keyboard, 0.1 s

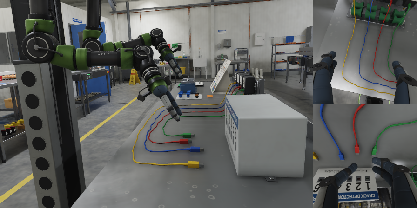R 56 213 825, 48 88 -1, 3 0 100, 34, tips 0 -26 145, 12 25 146, -12 25 146. L 115 114 1297, 50 87 -1, -4 2 -100, 126, tips 0 75 145, 12 -74 147, -12 -74 147. Base. Camera 1160, -1 20 98, 100 6 0

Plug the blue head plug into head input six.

R> d7 f3 s21 q1 x10 thumb 0 2 -1 index 0 -2 -1 middle 0 -2 -1 L> a1 r1
